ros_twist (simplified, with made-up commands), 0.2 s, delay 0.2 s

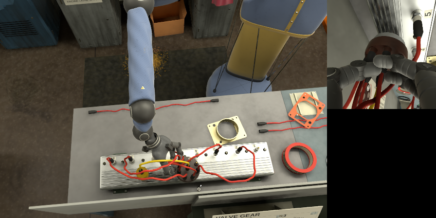R 990 -248 203, 11 56 -82, -98 -10 -19, 0, tips 0 -12 157, 15 -4 157, -15 16 160. Base. Camera 1238 -183 1350, -38 -17 -91, -34 94 -3

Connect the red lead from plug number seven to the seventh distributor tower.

twist: {linear: {x: 0.001, y: -0.002, z: 0.013}, angular: {x: 0.00, y: 0.00, z: 0.00}}
gripper: {position: 0.024}
thumb: {thumb_x: 0.000, thumb_y: -0.072, thumb_z: 0.026}
index: {index_x: 0.000, index_y: 0.060, index_z: 0.014}
middle: {middle_x: 0.000, middle_y: 0.059, middle_z: 0.019}
cmd_vel: {linear: {x: 0.000, y: 0.000}, angular: {z: 0.00}}
